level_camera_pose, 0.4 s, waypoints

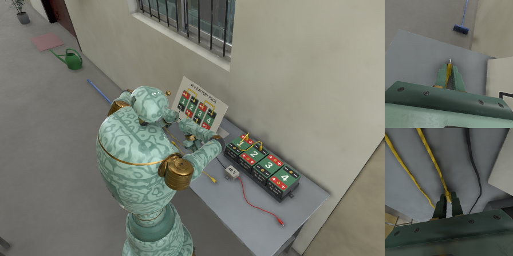R 2 1243 1031, 29 90 -31, 74 -1 67, 13. L -242 1242 1304, -42 77 48, 74 -1 67, 13. Base. Camera 1265, -2 70 71, 100 3 0
R500811508529590469574499567013 L439810576458577548574499567013 B500500500

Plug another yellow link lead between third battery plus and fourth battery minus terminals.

R498798510529591469574499567000 L442798573458577548574499567000
